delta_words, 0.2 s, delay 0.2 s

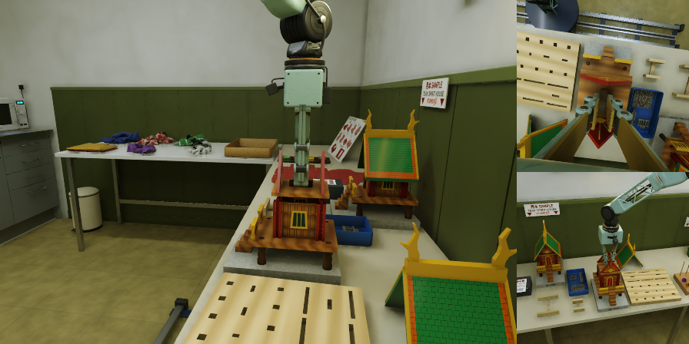R 103 192 770, 0 100 0, 16 0 99, 15. Camera 427, 0 23 97, 100 0 0

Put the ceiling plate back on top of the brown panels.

R down 3 away 1 tipaway 0 close 14
